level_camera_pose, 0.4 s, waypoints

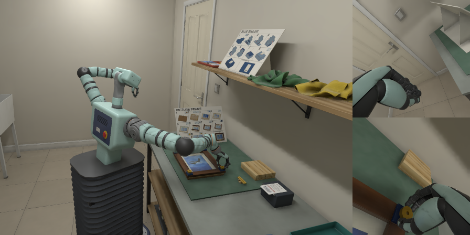R 320 738 1262, -1 100 -1, 100 1 2, 24, tips 15 22 104, 20 58 105, 5 58 105. L -316 479 1883, 1 100 0, -76 1 -65, 0, tips 12 -36 104, 20 -41 105, 6 -43 105. Base. Camera 1635, 2 33 95, 100 -5 0
R580685565499600499600501502024t500500500i500500500m500500500 L421620721501600500424501435000t500500500i500500500m500500500 B500500500

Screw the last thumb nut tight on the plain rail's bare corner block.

R580684566499600499568501573024i500499500 Lt500497499i500501499m500502499
